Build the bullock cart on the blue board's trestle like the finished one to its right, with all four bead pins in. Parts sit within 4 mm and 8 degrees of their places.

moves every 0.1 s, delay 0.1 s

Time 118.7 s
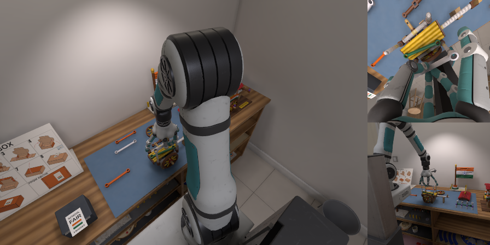C548 R479671371500600500567500425008t500489647i590471645m507510646r493510646l411471645e507534307

R500503499
R501504499
R501505499
R501507500
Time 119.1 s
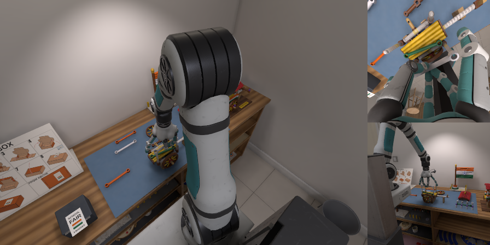C548 R479673371499600500568501426008t500488647i589472645m507510646r493510647l411471645e506535308

R501510500
R501515500
R501518499
R501519499
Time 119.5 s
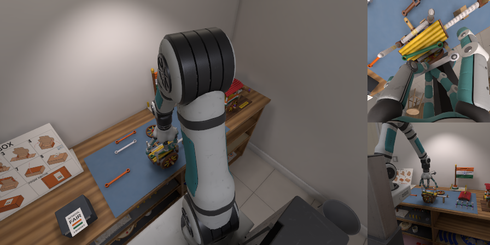C548 R479678371499600500568501426008t500488647i589471645m507510646r493510647l411471645e505536312

R501519500
R501516500
R500511499t500507496m498496498r502494497
R500506499t500502499m499499499r501498499
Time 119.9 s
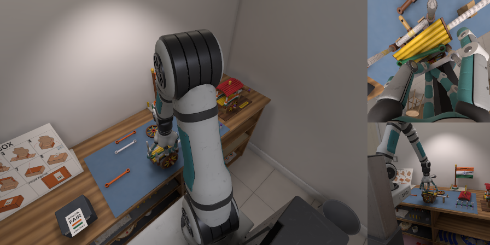C548 R479686371499600500568501426008t500488647i589471645m507510646r493510647l411471645e502539318

R501503499t500499500m500501500r500501500
hold
R501500500t500499500m501501500r499501500
R501500500
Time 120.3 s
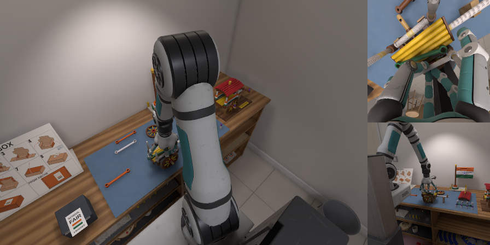C548 R479688371499600500568501426011t500487647i589471645m508512646r493511647l411471645e501540320

Rt500497500i502499499m502502500r498503500l498499499
Ri506498497r498503500l494498497
Ri514495492l487496493
Ri516495490r499501500l487496492
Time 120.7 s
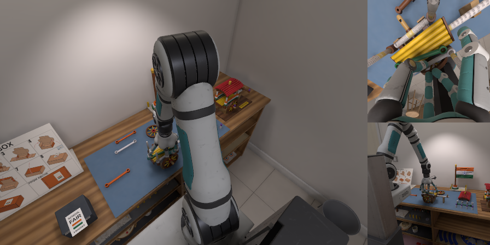C548 R479688371499600500568501426016t500484647i591471644m509513646r491513647l409470644e501540320

Ri515495490l487496491
Ri511496492m500500501l489496491
Rl492497493
Ri503499497l494498495
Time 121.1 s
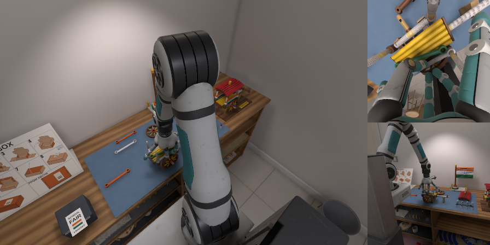C548 R479688371499600500568501426018t500484647i610464632m510514646r490514647l393465634e501540320

Rl497499498
Rl498500499
Ri503499497
hold
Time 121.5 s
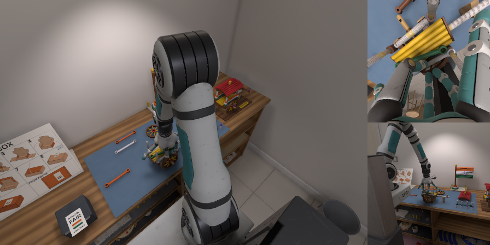C548 R479688371499600500568501426018t500484647i611464631m510514647r490514647l387464629e501540320

R501497499
R501490499
R501481499
R501473499
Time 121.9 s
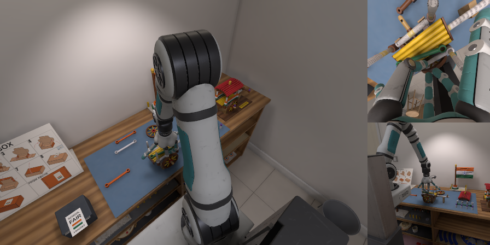C548 R479684371499600500568501426018t500484647i612464630m510514647r490514647l387464629e503538316

R499468498t500499500m501501500
R495472495
R490479491499499500500t500499500
R484489485t500497500m502502500r498502500
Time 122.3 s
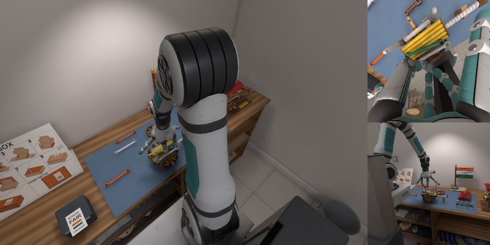C548 R477673370499600500568501426019t500483647i612464630m510514647r490514647l387464629e506535309

R480497482500499499500t500499500m501500500r499501500
R482506484500499499500t500497500m502502500r498503500
R487514488500499500500
R493523493
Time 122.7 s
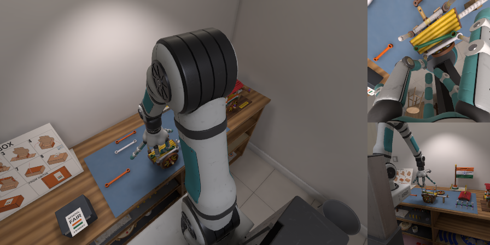C548 R470674363500600500569500428024t500480647i612464630m512516647r489516647l387464629e504534305

R498527497
R500522499
R501515499
R501507499
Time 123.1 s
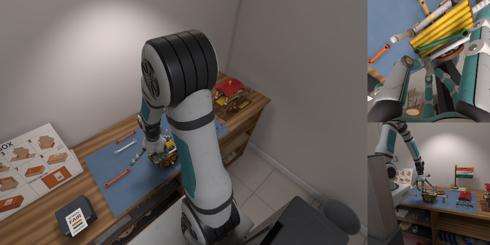C548 R468684361500600500569500428026t500479647i612464630m513517647r488517647l387464629e499537311

hold
hold
hold
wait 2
R501508500
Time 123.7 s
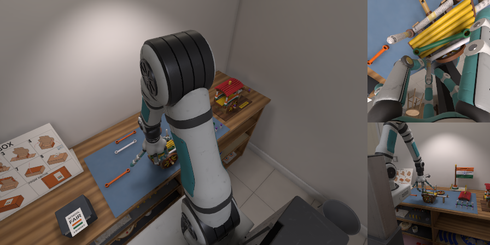C548 R468685361500600500569500428026t500479647i612464630m513517647r488517647l387464629e498538313

R501517501
R501519501
R501515500t500503500i501500499m498498500r501498500
R501509500t500506500m496496500r503495500
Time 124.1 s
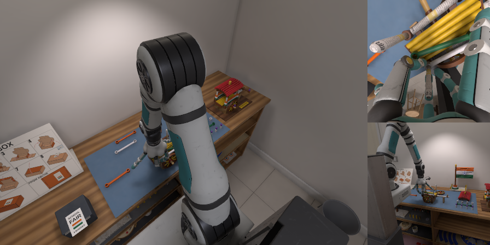C548 R468693362500600500569500428025t500480647i612464630m512517647r488517647l387464629e495541319

Rt500506500m496495500
R501501500t500506499m496495499r504495499
Rt500503499r504495499
Rt500503498m498497498r502497498
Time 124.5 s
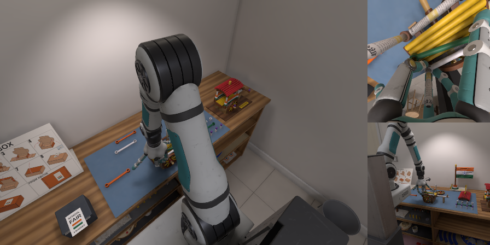C548 R468694362500600500569500428016t500485647i611464631m509513648r491513648l387464629e494542320

Rt500507497i500500499m497495497r503495497l502500502
Rt500510495i497501503m495492495r505494495l505501505
Ri494502505l507502506
Ri494502505l508503507
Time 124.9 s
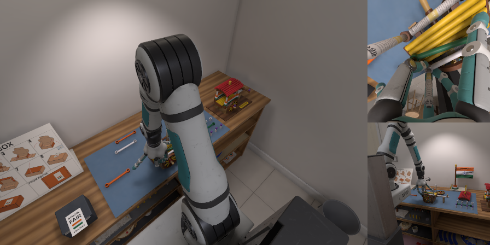C548 R468694362500600500569500428014t500485647i608465634m509513647r491512647l391464633e494542320

R502499499i494502504l506502505
R502495499i495501503l504501503
R501491499i496501503l503501502
R501489499i494502504
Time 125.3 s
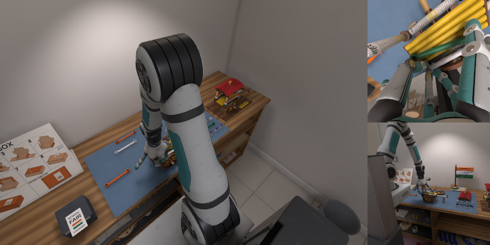C548 R468692362500600500569500428014t500485647i600467639m509513647r491512646l399467639e495541318

R501491500
R501495500i499501501r504494497l502501501
Ri499500500l503501502
hold
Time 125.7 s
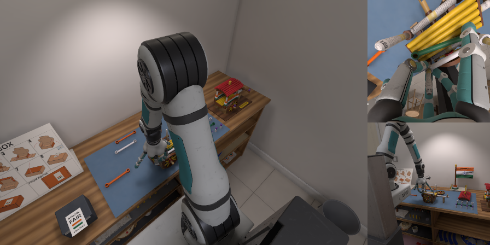C548 R468690362500600500569500428014t500485647i597469642m509513647r491512647l402468641e496540317

Ri500500499r504493496l503501502
Ri498501501
Ri496502502l501500500
hold
Ri496501502l501500500
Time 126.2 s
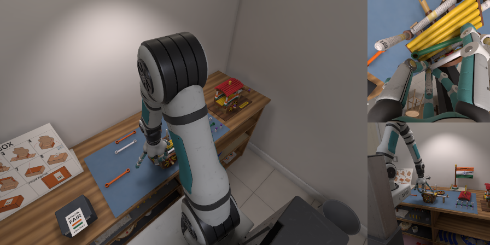C548 R468690362500600500569500428014t500485647i594470643m509513647r491512647l405469643e496540317

R501497500i497501501l503501502
R501489500
R501480500
R502475499
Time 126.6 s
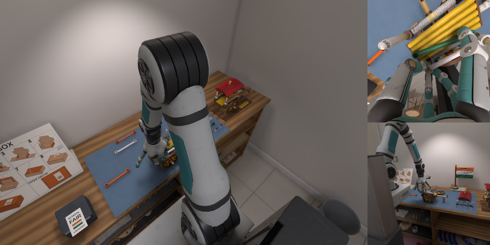C548 R468687362500600500569500428014t500485647i589471645m509513647r491512647l407470644e498538313

R501474499r504494496l500500499
R501474500
R501473500t500510495l501500500
R501473500l503501501
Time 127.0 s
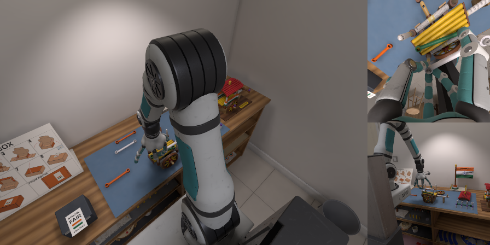C548 R468675362500600500569500428014t500485647i589471645m509513647r491512646l408470644e503534305

R499475499500498500500
R493479496500494500500
R486484493500488500500
R477493490500481500500
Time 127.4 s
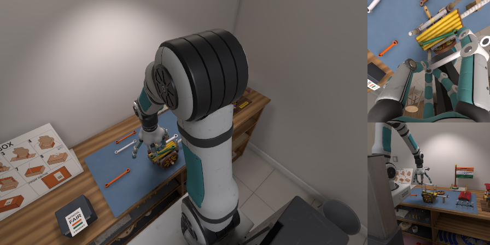C548 R466665361500600500574500433014t500485647i589471645m509513647r491512646l411471645e506532298

R469501487500475500500
R464505484499471500500
R463509483499469500500
R466516484500471500500
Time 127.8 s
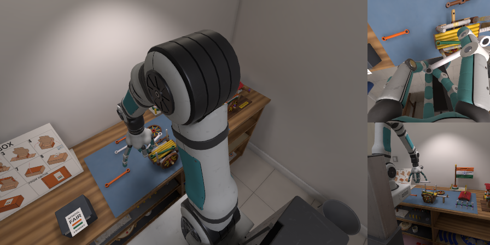C548 R451666354500600500594500467014t500485647i589471645m509513647r491512646l411471645e500534300

R471525487500476501500
R480535491500484501500
R489543495500490501500
R497548498
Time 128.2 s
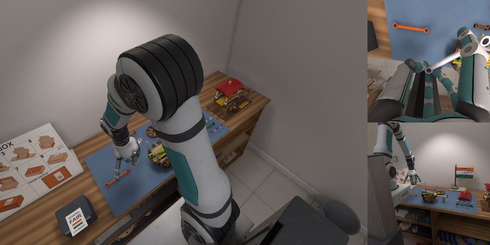C548 R441677349501600500600499497014t500485647i589471645m509513647r491512646l411471645e491537305

R501550499
R502549500
R502545500
R502537500
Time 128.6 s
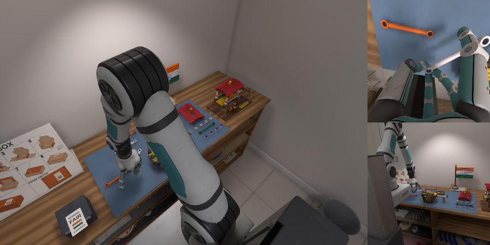C548 R439699349500600500600500501014t500485647i589471645m509513647r491512646l411471645e478547316

R501527500
R501519499
R502513499t500506496m497495497r502496498
R502507500t500501499m499499499r501499499
